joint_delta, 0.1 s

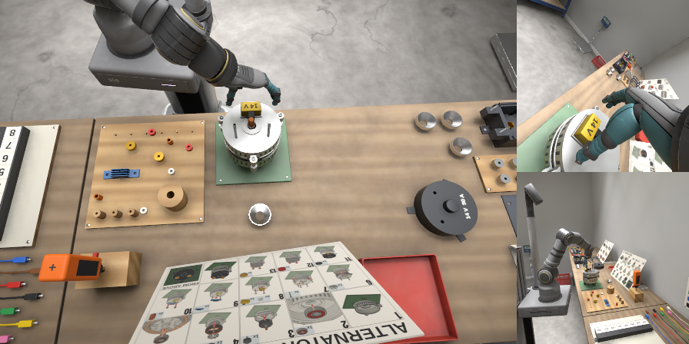R joints 13 23 66 111 15 36 -65, 292 361 173, 1 2 -100, -18 98 1, 81, tips 13 -11 103, 20 89 104, 5 89 106. Torso joints 570. Base. Camera 642 403 674, -35 -2 -94, -10 100 1

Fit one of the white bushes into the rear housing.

R534470524484520539501489t500513501i500488501m500492499
